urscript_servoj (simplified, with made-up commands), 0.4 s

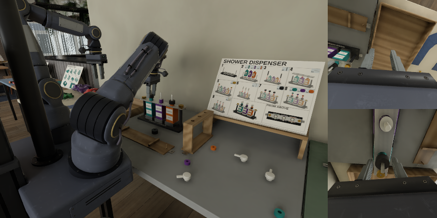R joints -22 67 21 48 -31 77 -58, 574 99 161, -2 12 -99, -99 -17 0, 46. L joints 20 1 19 104 -21 75 15, 373 299 280, 0 0 -100, -19 98 0, 38. Torso joints 515. Base. Camera -163 -608 444, 72 60 -35, 63 -77 -2
right: servoj([-0.3799, 1.1672, 0.3704, 0.8315, -0.5351, 1.3492, -1.0184])
right: rq_move(148)
left: servoj([0.3543, 0.0247, 0.3320, 1.8110, -0.3685, 1.3106, 0.2600])
left: rq_move(167)
set_torso([0.515])
set_base([0.000, 0.000, 0.0000])

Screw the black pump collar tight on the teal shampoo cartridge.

right: servoj([-0.4259, 1.2204, 0.3942, 0.7517, -0.6573, 1.4549, -1.5495])
set_base([0.000, 0.000, -0.0004])
